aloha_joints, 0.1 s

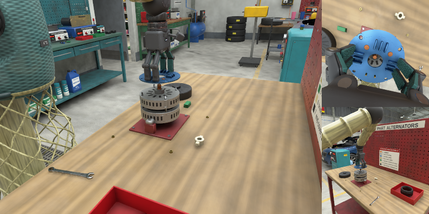R joints 129 37 41 107 -66 -61 72, 722 -205 196, 1 -1 -100, -36 -93 0, 103. Torso joints 701. Camera 802 -954 424, -10 90 -42, 100 9 -4
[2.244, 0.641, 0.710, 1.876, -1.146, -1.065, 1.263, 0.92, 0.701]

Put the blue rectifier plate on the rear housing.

[2.234, 0.638, 0.701, 1.888, -1.156, -1.047, 1.276, 0.79, 0.701]
